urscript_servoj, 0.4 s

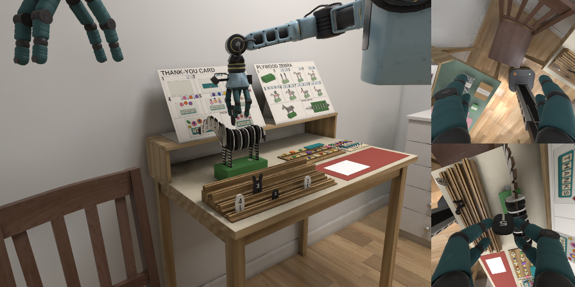R joints 90 57 -101 89 -90 80 -103, 514 -317 255, -1 0 -100, 71 -71 0, 31, tips 19 -23 132, 19 24 132, -19 30 131, -19 -30 131. L joints 120 57 -107 89 -74 99 -59, 498 320 446, 0 0 -100, 0 -100 0, 112, tips 19 66 131, 19 -66 131, -19 -66 131, -19 66 131. Torso joints 848. Base. Camera 107 634 427, 45 -85 -26, -89 -45 -4
servoj([1.5727, 0.9937, -1.7543, 1.5508, -1.5676, 1.3925, -1.8005]) # right
rq_move(184) # right
set_thumb([0.019, -0.023, 0.132]) # right
set_index([0.019, 0.024, 0.132]) # right
set_middle([-0.019, 0.030, 0.131]) # right
set_ring([-0.019, -0.030, 0.131]) # right
servoj([2.0942, 0.9933, -1.8679, 1.5576, -1.2939, 1.7209, -1.0274]) # left
rq_move(0) # left
set_thumb([0.019, 0.066, 0.131]) # left
set_index([0.019, -0.066, 0.131]) # left
set_middle([-0.019, -0.066, 0.131]) # left
set_ring([-0.019, 0.066, 0.131]) # left
set_torso([0.848])
set_base([0.000, 0.000, 0.0000])

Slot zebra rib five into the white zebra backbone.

servoj([1.5934, 0.8062, -1.7123, 1.2847, -1.5300, 1.4544, -2.1387]) # right
rq_move(219) # right
set_thumb([0.019, -0.019, 0.131]) # right
set_index([0.019, 0.017, 0.130]) # right
servoj([2.0949, 0.9944, -1.8675, 1.5588, -1.2930, 1.7217, -1.0268]) # left
set_base([0.000, 0.000, 0.0002])
